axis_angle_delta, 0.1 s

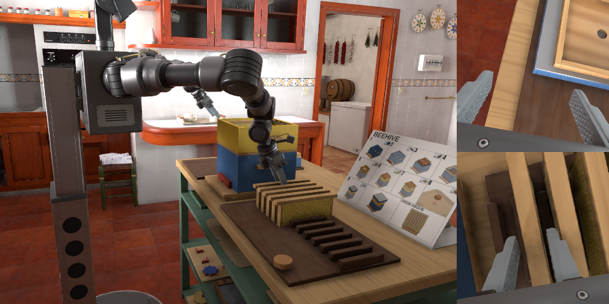R 556 -413 101, 42 -5 -91, -12 -99 0, 31. L 632 299 251, 61 -9 -79, -13 -99 2, 86. Base. Camera -128 -1323 470, 45 86 -23, 89 -46 1

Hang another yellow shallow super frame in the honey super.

right position: 0.0 0.0 0.0; rotation: 0.26 -0.95 0.16 0.1; gripper: 0.3
base: 0.0 0.0 0.0
